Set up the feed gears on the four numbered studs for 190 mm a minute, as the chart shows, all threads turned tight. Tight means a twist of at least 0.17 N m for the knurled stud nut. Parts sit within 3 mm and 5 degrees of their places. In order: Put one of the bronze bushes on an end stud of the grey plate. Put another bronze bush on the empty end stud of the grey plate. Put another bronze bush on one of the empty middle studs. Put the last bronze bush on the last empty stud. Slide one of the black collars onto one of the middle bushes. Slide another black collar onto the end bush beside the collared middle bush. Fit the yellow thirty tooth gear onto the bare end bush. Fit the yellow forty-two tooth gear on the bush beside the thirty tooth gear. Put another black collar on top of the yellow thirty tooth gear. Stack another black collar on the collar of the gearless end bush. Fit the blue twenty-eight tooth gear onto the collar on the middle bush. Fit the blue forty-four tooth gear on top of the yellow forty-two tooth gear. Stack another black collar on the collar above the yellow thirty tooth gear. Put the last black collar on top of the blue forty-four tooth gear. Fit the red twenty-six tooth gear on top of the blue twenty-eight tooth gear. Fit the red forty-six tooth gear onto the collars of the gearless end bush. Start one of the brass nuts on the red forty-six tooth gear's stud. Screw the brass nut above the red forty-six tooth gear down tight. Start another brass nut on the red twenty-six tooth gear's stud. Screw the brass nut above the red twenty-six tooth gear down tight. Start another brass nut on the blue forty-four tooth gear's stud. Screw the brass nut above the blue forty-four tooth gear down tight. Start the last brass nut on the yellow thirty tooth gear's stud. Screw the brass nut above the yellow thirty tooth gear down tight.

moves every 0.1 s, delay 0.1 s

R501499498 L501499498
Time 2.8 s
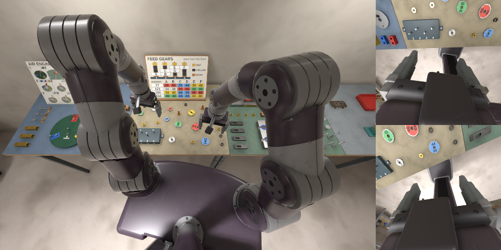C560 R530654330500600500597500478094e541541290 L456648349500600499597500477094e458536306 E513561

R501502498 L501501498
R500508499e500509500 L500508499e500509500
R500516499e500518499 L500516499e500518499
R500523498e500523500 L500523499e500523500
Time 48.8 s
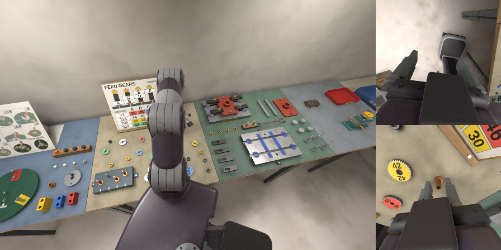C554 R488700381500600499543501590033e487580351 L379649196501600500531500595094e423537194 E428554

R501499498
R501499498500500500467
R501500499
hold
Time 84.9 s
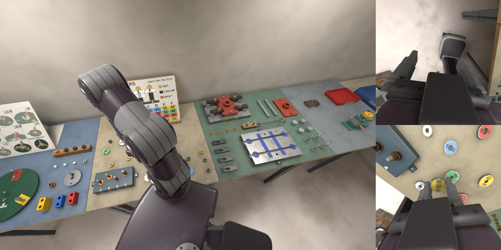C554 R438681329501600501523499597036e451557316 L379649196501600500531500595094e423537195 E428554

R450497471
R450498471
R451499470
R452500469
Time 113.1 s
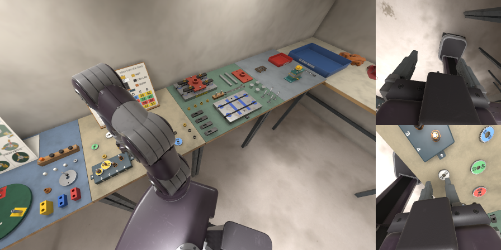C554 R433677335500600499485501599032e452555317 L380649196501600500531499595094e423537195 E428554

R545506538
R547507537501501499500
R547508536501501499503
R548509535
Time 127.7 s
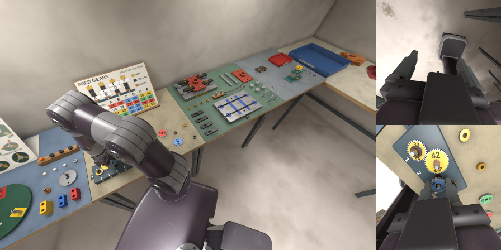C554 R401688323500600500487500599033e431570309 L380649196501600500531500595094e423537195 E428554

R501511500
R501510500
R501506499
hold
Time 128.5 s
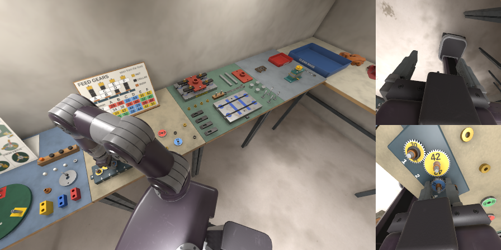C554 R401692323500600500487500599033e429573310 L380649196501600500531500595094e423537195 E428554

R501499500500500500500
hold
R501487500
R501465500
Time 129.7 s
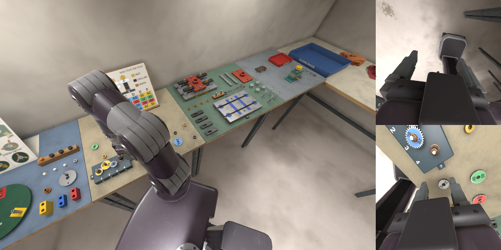C554 R427682335499600500486500599052e447560318 L380649196501600500531500595094e423537195 E428554

R550504523501499499504
R550505523
R550505523500499499505
R550505523
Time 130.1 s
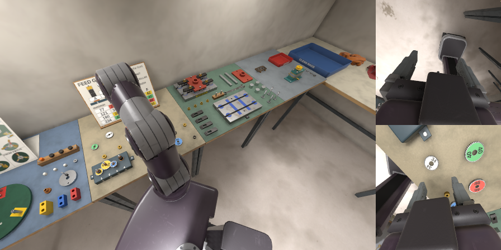C554 R447684344499600500485500599061e458561327 L379649196501600500531499595094e423537195 E428554

R550506523501499499504
R550507522
R550509522
R549510522
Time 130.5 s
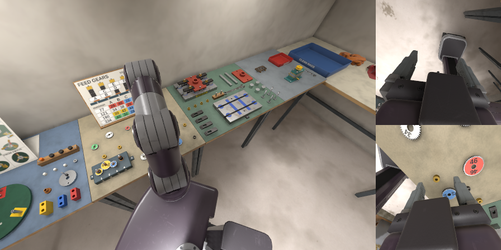C554 R467687353499600500484500599070e472563335 L379649196501600500531499595094e423537195 E428554

R543512519
R533514514
R521512509
R510506503
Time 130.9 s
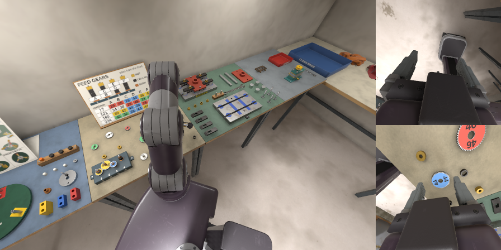C554 R483691361499600500484500599070e484568341 L379649196501600500531500595094e423537194 E428554

R503501500500499499500
hold
hold
hold
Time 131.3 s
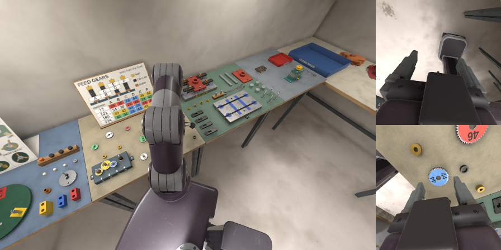C554 R486694362500600500483500599070e486570343 L379649196501600500531500595094e423537195 E428554

R501514499501498500500
R501527499501496500500
R500526499
R500515500
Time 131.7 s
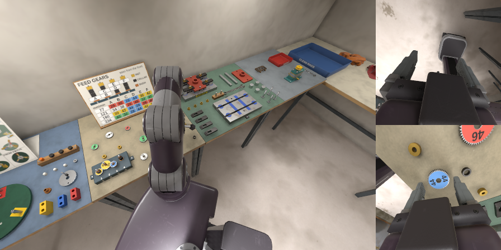C554 R487699362500600500481500598070e486575345 L379649196501600500531500595094e423537195 E428554

hold
hold
hold
R500499499500500501460
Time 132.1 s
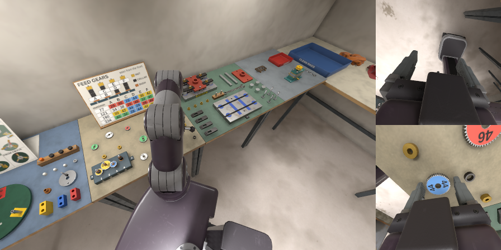C554 R486703362500600500480500598070e486578347 L379649196501600500531500595094e423537194 E428554

R500500499500500501460
R501500499500499500460
R501500499500500500490
R500500499500500500490
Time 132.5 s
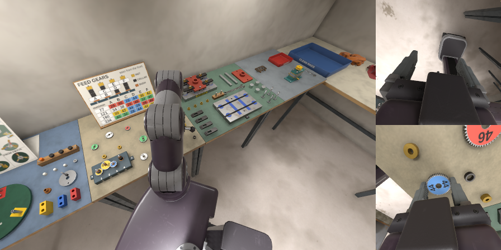C554 R486703362500600500479500598054e486578347 L379649196501600500531500595094e423537195 E428554

R500500499500500500490
hold
hold
hold
hold
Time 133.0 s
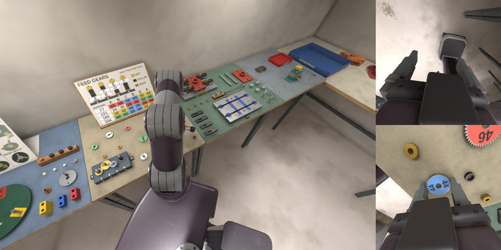C554 R486703362500600500480500598054e486578347 L379649196501600500531500595094e423537195 E428554

R492492496
R481483491
R467477486500501500500
R456476481
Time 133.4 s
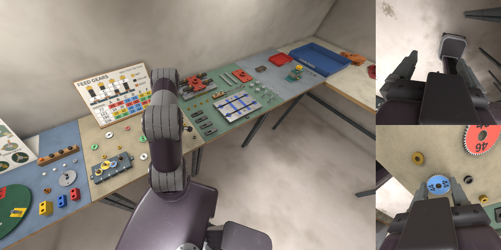C554 R481699360500600500480500598054e483575345 L379649196501600500531500595094e423537194 E428554

R450477478
R449480477
R449482477499501500500
R449483478
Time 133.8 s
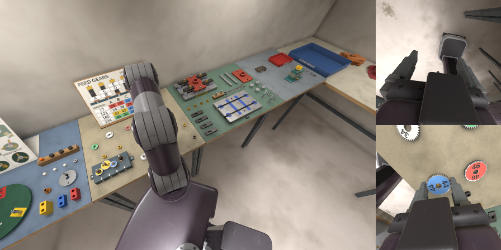C554 R461691352501600501481500598054e468567338 L379649196501600500531500595094e423537195 E428554

R448483478500501501500
R448484476
R447485476
R447487477499501501500
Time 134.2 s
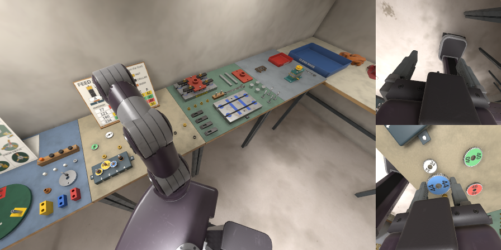C554 R442685344501600501482499598054e454562326 L379649196501600500531500595094e423537195 E428554

R447488477
R447489477
R447490477500501501500
R447492476
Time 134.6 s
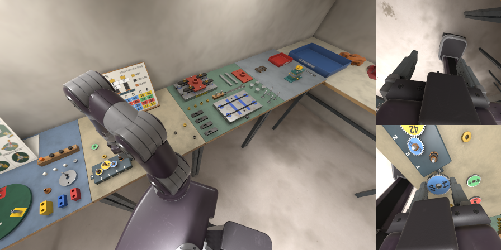C554 R417680334501600501483500598054e443561317 L380649196501600500531500595094e423537195 E428554

R446496476499501501500
R448500478
R459508482
R473513488500501502500
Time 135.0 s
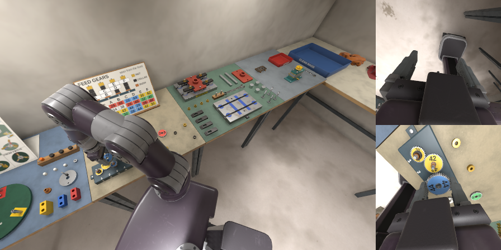C554 R398679326501600500484500599054e432565309 L380649196501600500531500595094e423537195 E428554

R487509494
R496502498
hold
hold
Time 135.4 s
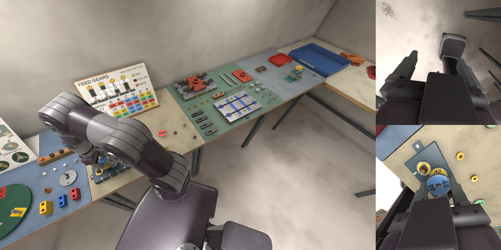C554 R390683323500600500485500599054e428569307 L380649196501600500531500595094e424537195 E428554

hold
hold
R500506500
R501512500
R501512500
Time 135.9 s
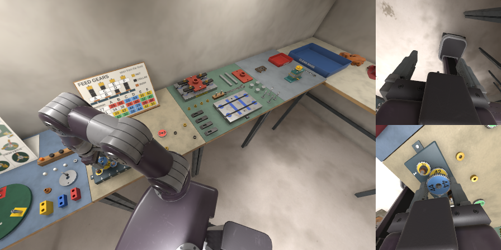C554 R390684323500600500485500599054e427570308 L380649196501600500531500595094e424537195 E428554

R501508500500500500500
hold
R501501500
hold
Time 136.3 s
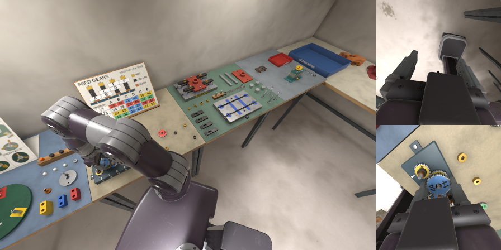C554 R390688323500600500485500599054e426573308 L380649196501600500531500595094e424537195 E428554

hold
R500504500
R500510500
R500510500
R500506500
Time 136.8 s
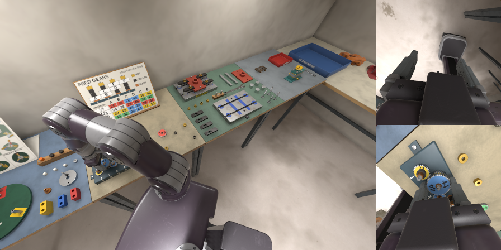C554 R390691323500600500485500599054e425575309 L380649196501600500531500595094e423537195 E428554

R500502500
hold
hold
hold
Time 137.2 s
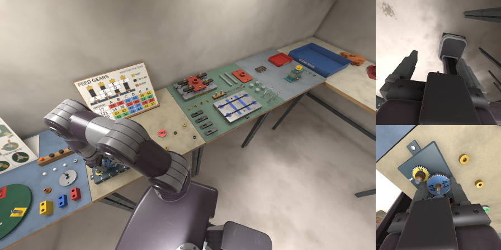C554 R390692323500600500485500599054e424577309 L380649196501600500531500595094e423537195 E428554

R500500500500500500510
R500500500500500500509
hold
hold
R504493501
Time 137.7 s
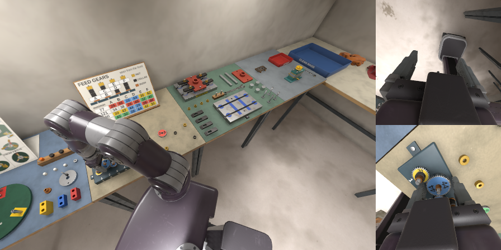C554 R390693323500600500485500599064e424577309 L380649196501600500531500595094e424537195 E428554

R508483504
R518476510
R531474518
R540478525500500500496
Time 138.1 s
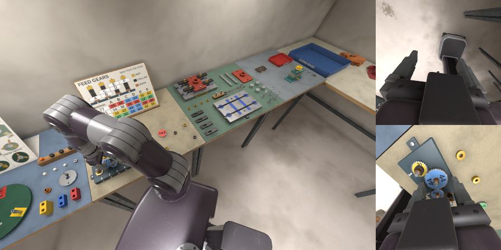C554 R393687325500600500485500599063e428571310 L380649196501600500531500595094e424537195 E428554

R545484528
R547489529500500499496
R548493530
R548496530500500499496
